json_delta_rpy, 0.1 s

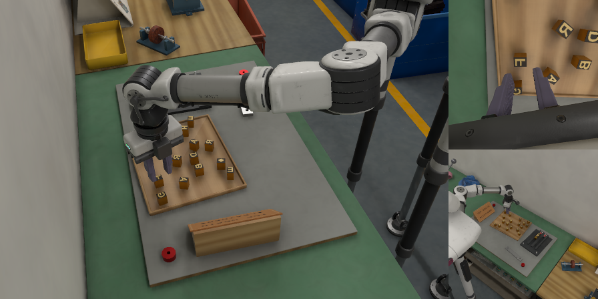R 799 84 73, 0 -1 -100, -94 -35 0, 28. Base. Camera 822 780 772, -17 -71 -68, -96 26 -3

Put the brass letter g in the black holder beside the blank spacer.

{"arm": {"position": {"x": 1.3, "y": 10.0, "z": -1.9}, "rotation": {"roll": 0.2, "pitch": 0.0, "yaw": -2.2}}}
